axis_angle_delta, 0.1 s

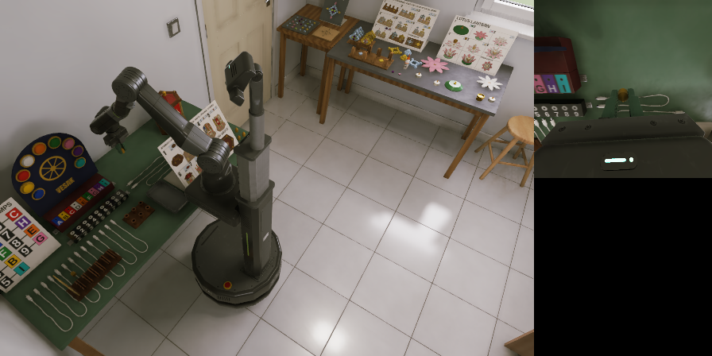R 596 105 141, 0 0 -100, 6 -100 0, 17. Base. Camera -686 750 1469, 33 -53 -78, -84 -54 1

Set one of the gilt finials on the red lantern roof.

position: 1.5 -6.1 1.8; rotation: -0.95 -0.33 -0.02 0.3; gripper: 0.0
base: 0.0 0.0 0.0
